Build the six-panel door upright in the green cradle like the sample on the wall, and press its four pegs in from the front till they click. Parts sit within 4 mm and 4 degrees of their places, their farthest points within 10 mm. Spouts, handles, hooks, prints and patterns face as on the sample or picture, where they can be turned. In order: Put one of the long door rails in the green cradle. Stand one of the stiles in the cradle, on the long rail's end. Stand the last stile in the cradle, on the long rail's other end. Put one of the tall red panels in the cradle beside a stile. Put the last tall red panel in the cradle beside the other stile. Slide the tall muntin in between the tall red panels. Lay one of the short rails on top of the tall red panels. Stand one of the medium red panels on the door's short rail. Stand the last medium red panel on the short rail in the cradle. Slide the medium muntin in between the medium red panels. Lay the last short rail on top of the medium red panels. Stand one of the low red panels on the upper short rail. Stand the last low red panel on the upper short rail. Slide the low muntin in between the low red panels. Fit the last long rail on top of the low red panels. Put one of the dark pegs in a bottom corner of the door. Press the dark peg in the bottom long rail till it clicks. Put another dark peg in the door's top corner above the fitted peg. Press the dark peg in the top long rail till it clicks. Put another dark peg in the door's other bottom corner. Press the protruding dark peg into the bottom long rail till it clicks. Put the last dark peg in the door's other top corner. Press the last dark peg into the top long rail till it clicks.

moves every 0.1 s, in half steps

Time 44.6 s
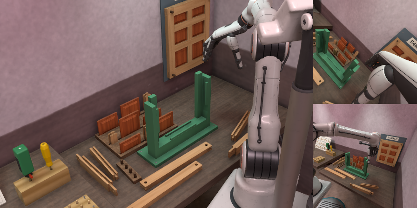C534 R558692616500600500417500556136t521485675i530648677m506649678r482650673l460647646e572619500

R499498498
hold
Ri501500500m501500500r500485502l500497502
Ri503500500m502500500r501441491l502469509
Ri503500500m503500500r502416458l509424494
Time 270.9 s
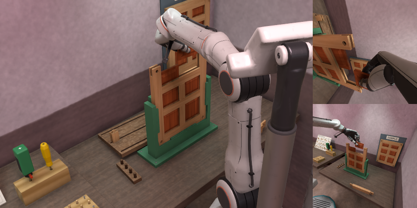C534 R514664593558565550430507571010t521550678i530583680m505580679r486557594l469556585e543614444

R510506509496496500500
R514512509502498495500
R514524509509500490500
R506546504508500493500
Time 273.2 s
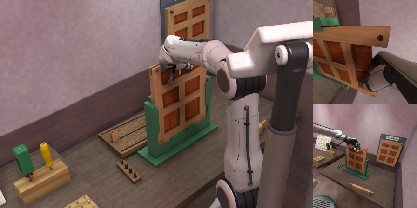C534 R518685596560560553429508570012t520551678i530585681m506583678r486557594l469556585e542614448

Rt500498499i499501499m500502499
Rt500498499i499502499m500503499
Rt500495499i500508499m500506500
Rt501491500i502511498m501511501
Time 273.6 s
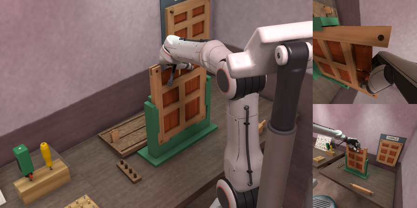C534 R518685596560560552430509570019t520547677i529588680m506586677r486557594l469556585e542614448

Rt501487500i503512498m502515501
Rt501486500i503511499m502516500
Ri503507500m502509500
Ri502503500m501502500
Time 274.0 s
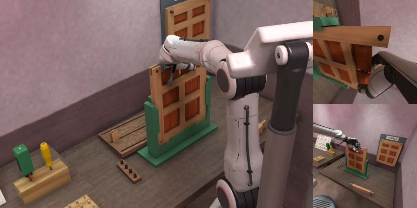C534 R518685596560560552430509570050t521532677i532602678m508604678r486557594l469556585e542614448

Rt500499500
Rm500498500
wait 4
R501498497
hold
R501494497
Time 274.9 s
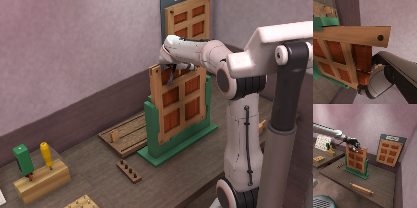C534 R518685596560560552430509570050t521531677i534602678m509602678r486557594l469556585e542614448

R499478498
R499458498
R494434500498502501500
R481424505498504505500
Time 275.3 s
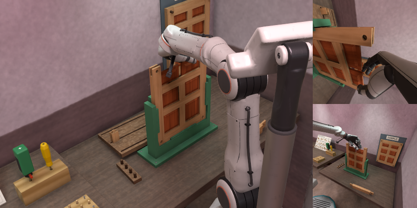C534 R517674596560561552430509571050t521531677i534602678m509602678r486557594l469556585e542614447

R448436516494504511500
R417466524489504517500
R402504525488504520500
R405530520488504520500
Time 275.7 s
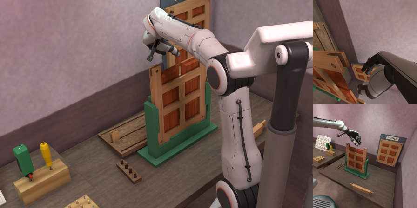C534 R498671601553572544432506573050t521531677i534602678m509602678r486557594l469556585e537616456

R409550514488502520500
R415560508488502518500
R423568500488502518500
R425572495488502518500
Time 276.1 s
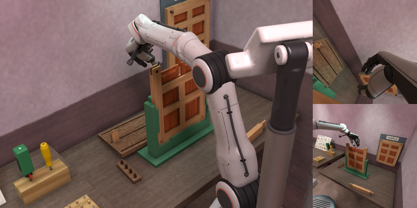C534 R481683602545582535433505574050t521531677i534603678m509602678r486557594l469556585e529621467

R432572490489502517500
R430576486488502518500
R432580486487502516500
R437580486487502516500
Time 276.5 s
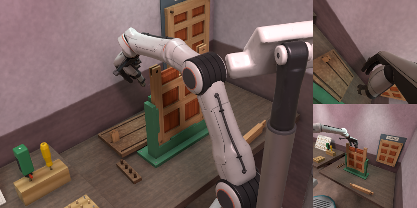C534 R463703598535590525434505575050t521531677i534603678m509602678r486557594l469556585e522626474

R436580484487504516500
R438582484487504516500
R438584484487504516500
R440586483487504516500
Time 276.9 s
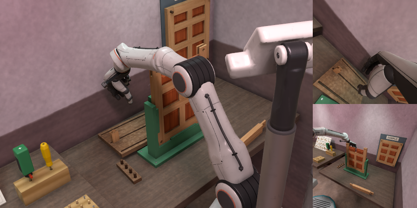C534 R448722594526596513436507577050t521531677i534603678m509602678r486557594l469556585e515632480

R445586485487504516500
R449588485487506516500
R457590489486506514500
R466588490488506513500
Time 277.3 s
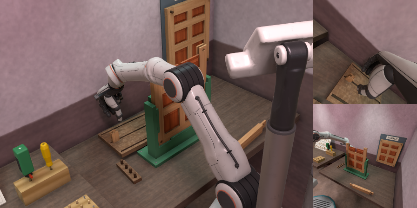C534 R437742591517599502439509579050t521531677i534603678m509602678r486557594l469556585e509640487

R481564495491506510500
R494542496494504507500
R500520500
R502508499
